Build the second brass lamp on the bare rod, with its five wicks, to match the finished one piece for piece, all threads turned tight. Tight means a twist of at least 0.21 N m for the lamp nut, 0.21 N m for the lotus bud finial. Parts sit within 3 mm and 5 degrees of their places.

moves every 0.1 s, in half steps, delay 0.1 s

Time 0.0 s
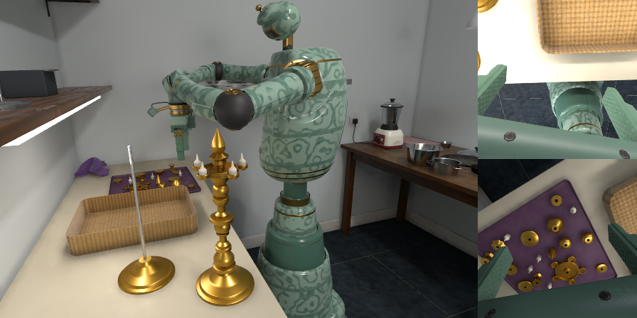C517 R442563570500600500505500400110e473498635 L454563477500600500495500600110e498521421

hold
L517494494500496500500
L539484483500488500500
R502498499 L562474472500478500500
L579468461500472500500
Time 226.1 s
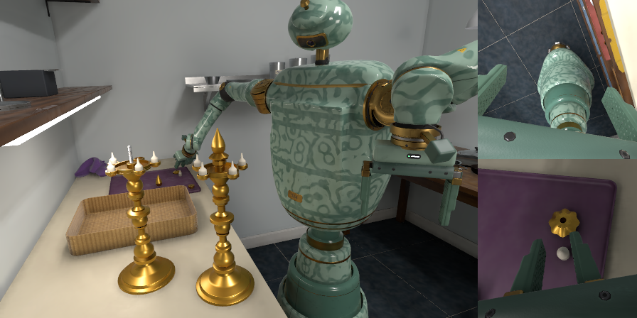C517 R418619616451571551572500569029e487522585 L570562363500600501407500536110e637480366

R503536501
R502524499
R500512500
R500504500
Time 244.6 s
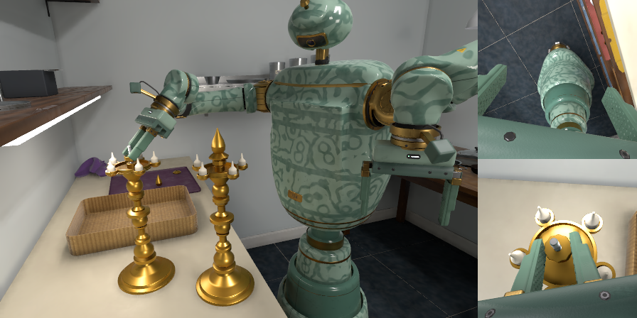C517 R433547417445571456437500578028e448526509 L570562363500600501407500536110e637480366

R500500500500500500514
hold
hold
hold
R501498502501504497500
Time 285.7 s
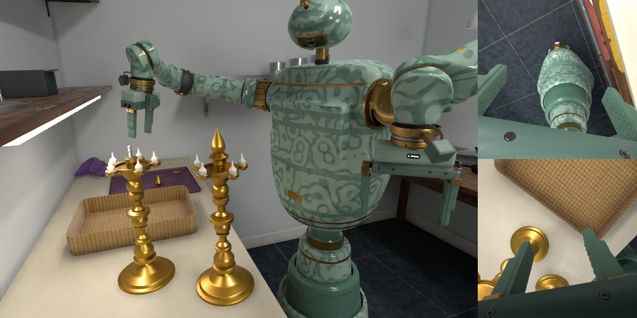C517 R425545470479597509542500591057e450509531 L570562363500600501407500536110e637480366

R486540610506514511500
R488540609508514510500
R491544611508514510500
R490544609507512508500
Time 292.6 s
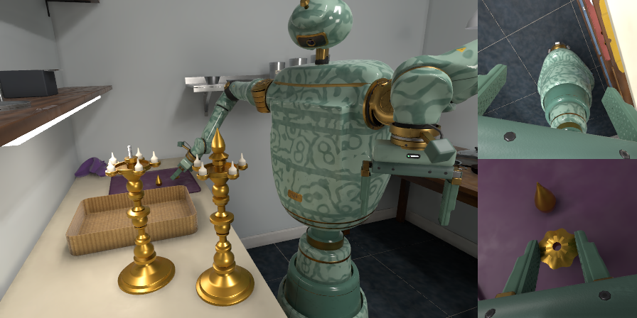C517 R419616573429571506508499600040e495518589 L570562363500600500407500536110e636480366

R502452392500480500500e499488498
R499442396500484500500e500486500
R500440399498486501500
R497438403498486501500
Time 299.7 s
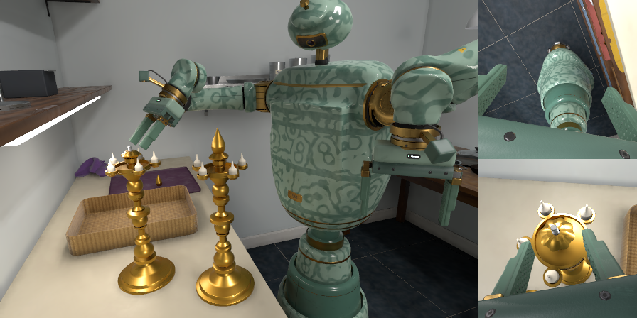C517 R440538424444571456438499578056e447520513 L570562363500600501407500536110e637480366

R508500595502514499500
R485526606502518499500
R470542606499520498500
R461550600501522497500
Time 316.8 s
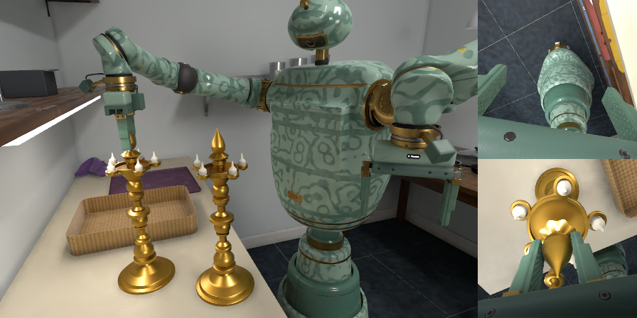C517 R435541418500600500523500597031e457502485 L570562363500600501407500536110e636480366

R503498501500614500500
R503500501500614500500
R503500501500614500500
R503500501500612500500e511468500
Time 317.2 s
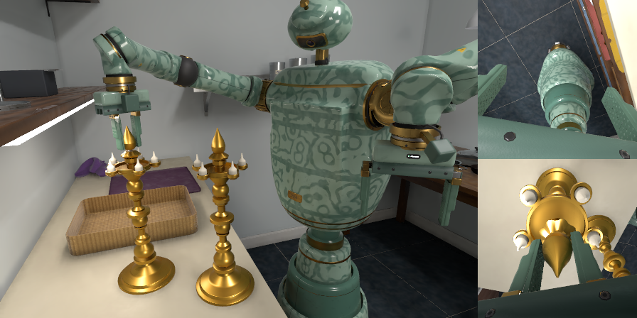C517 R435541418500600500582500557031e458497486 L570562363500600501407500536110e636480366

R503500501500612500500
R501500502502614499500e506490498
R501500502502614499500e501500497
R501500502500614500500e498502501
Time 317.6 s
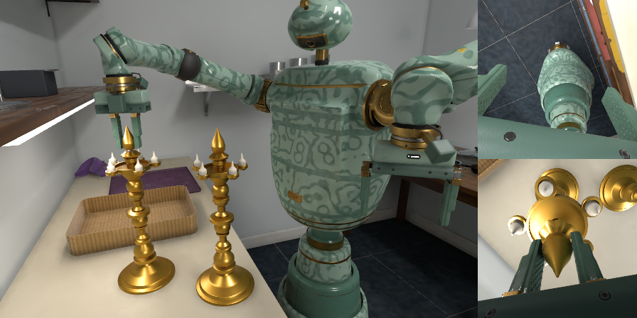C517 R435541418500600500597500477031e460494485 L570562363500600501407500536110e637480366

R503500501500614500500e499502503
R501500502500614500500e500498500
R501500502500614500500e500498500
R501500502500614500500e500498500
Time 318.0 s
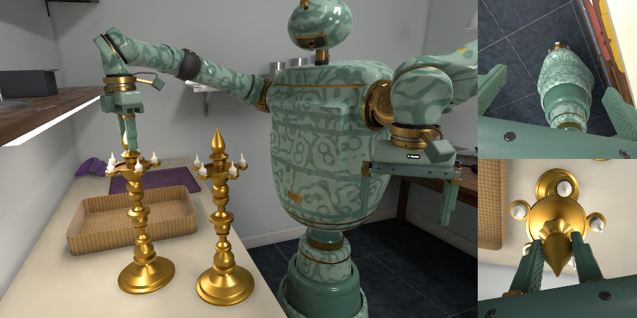C517 R435541418500600500539500408031e460493486 L570562363500600501407500536110e637480366

R501500502500614500500e499502503
R501500502500614500500e500498500
R501500502500614500500e501498502
R501500502500612500500
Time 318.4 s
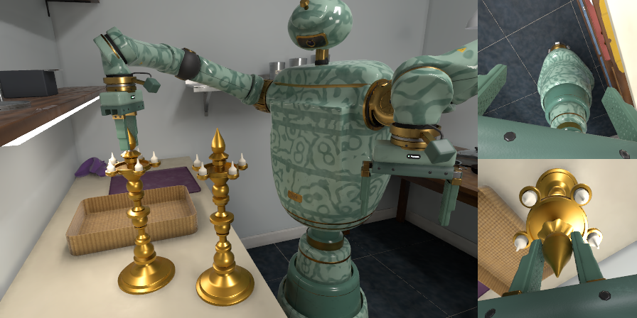C517 R435541418500600500467500406031e460493486 L570562363500600501407500536110e637480366

R501500502502606499500
R501500502500568500500
hold
hold
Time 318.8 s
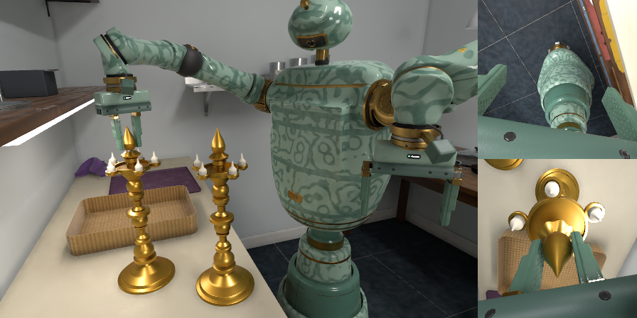C517 R435541418500600500425500434031e461490485 L570562363500600501407500536110e636480366

hold
R501500502500500500510
hold
hold
hold
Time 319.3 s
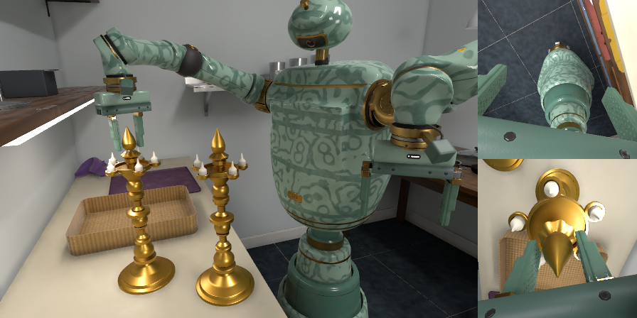C517 R435541418500600500425500434041e461490485 L570562363500600501407500536110e636480366

R502498499500474500500
R502498499500432500500
R500498500500400500500
R501500502500390500500
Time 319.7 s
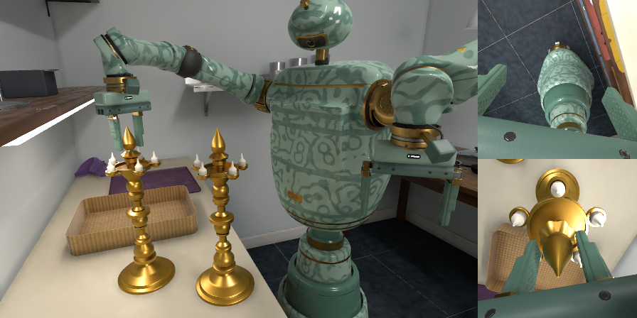C517 R435541418500600500460500409041e460493485 L570562363500600501407500536110e637480366

R501500502500388500500
R501500502500388500500
R500500500500388500500
R500500500500390500500
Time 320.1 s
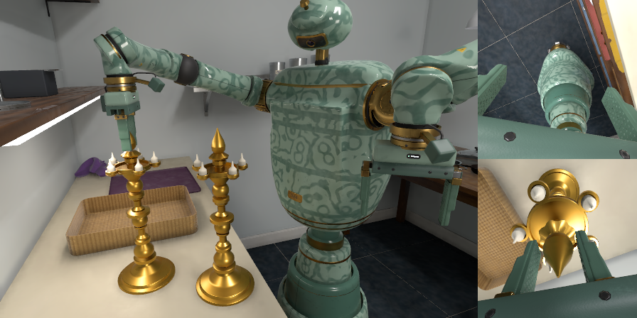C517 R435541418500600500540500408041e457499486 L570562363500600501407500536110e637480366

R500498500500388500500
R501498502500388500500
R503500501500390500500
R502500499500390500500
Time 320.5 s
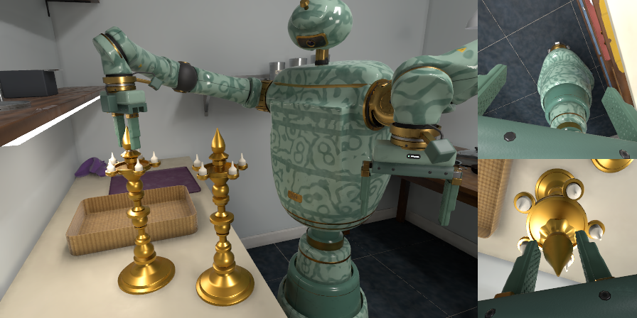C517 R435541418500600500590500457041e456505485 L570562363500600501407500536110e637480366

R500500500498388501500
R500500500498388501500
R501500502501390502500
R501500502501390502500
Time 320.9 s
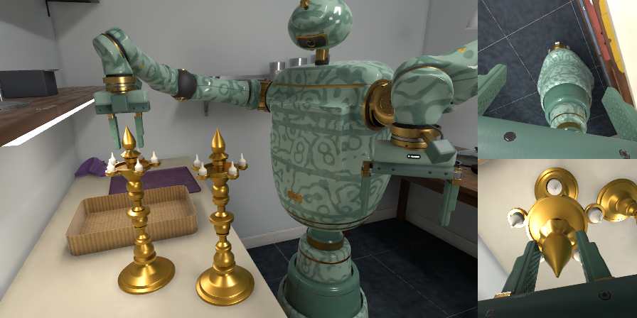C517 R435541418501600500593500537041e456510483 L570562363500600501407500536110e637480366

R500498500500388500500e502510495
R500498500500388500500e501496497
R503500501500390500500e500494500
R503500501500388500500e500498500
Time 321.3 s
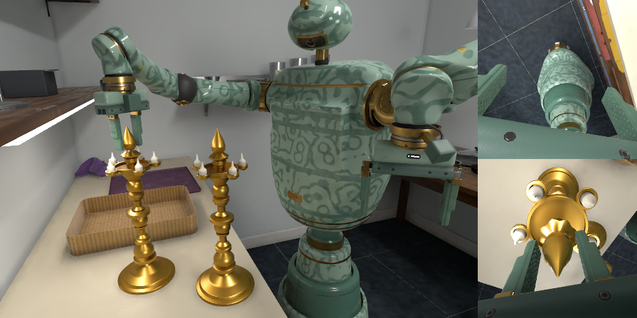C517 R435541418500600500536500593041e456511482 L570562363500600501407500536110e636480366

R500498500498388501500e499496503
R500498500498388501500
R501498502498388501500e498504501
R501500502500388500500e500498500
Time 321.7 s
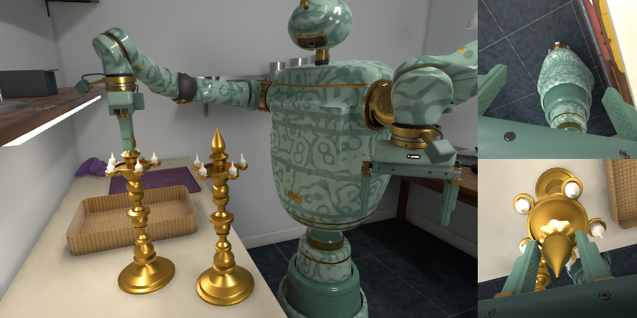C517 R435541418500600500456500590041e456512482 L570562363500600501407500536110e637480366

R500500500500390500500e501496497
R502500499500390500500e501498502
R500500500498404501500
R501498502498430501500e497496503
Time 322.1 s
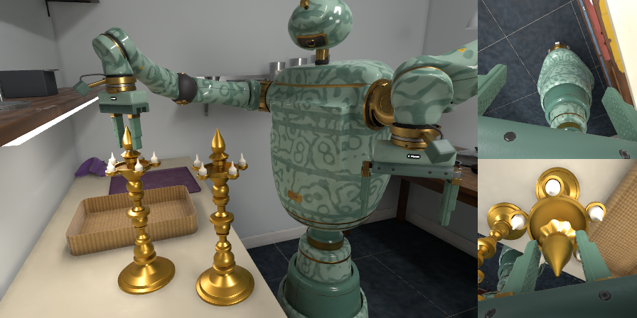C517 R435541418500600500405500531041e456512482 L570562363500600501407500536110e637480367

R501498502500460500500
hold
hold
R500500500500500500500
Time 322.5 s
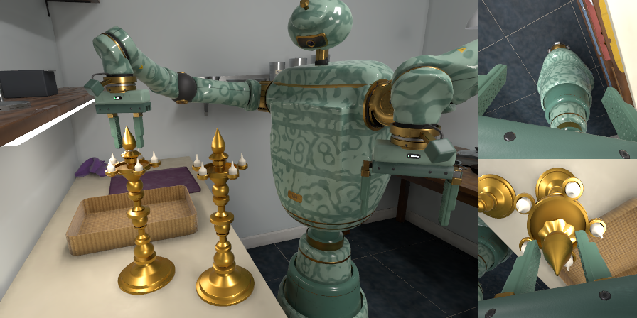C517 R435541418500600500400500506041e456511483 L570562363500600501407500536110e637480367

R500500500500500500460
hold
hold
hold
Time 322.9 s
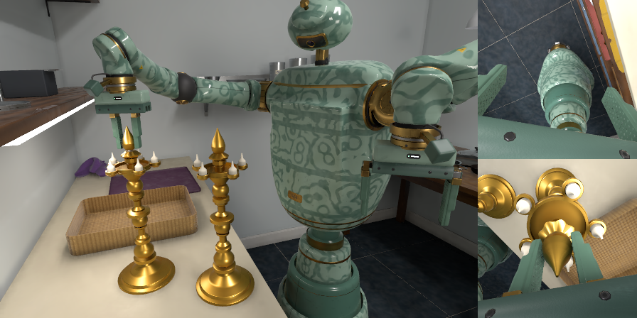C517 R435541418500600500400500506031e456511482 L570562363500600501407500536110e637480366

R501498502500524500500
R501498502500566500500
R501498502500594500500
R501500502500604500500
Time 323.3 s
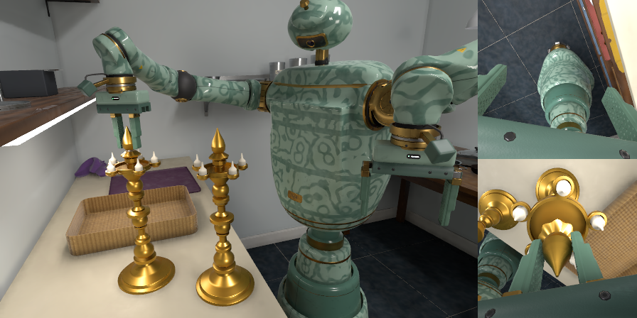C517 R435541418500600500410500545031e456508484 L570562363500600501407500536110e637480366

R501500502500606500500
R501500502500608500500
R501500502502608499500
R501500502502606499500
